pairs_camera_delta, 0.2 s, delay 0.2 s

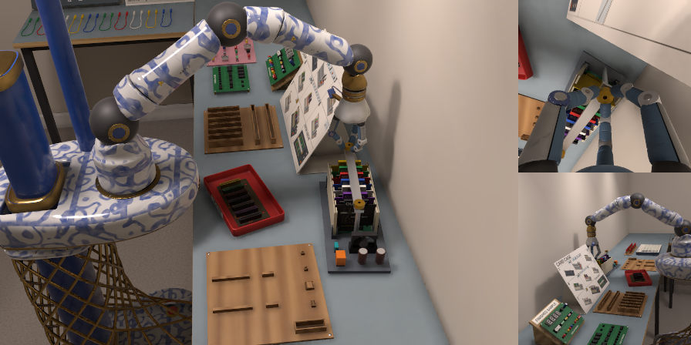R 242 -76 1451, 3 78 63, 100 -3 -1, 19, tips 0 -17 145, 16 9 146, -15 10 145. Base. Camera 1003, -3 -78 -63

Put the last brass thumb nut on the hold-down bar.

position x=+0 y=+1 z=+0 rotation rx=+0.0 ry=+2.2 rz=+1.7 grip=-15 thumb thumb_x=+0 thumb_y=+12 thumb_z=-6 index index_x=-14 index_y=-10 index_z=-8 middle middle_x=+10 middle_y=-10 middle_z=-6 | base forward=+0 left=+0 turn_left=+0.0
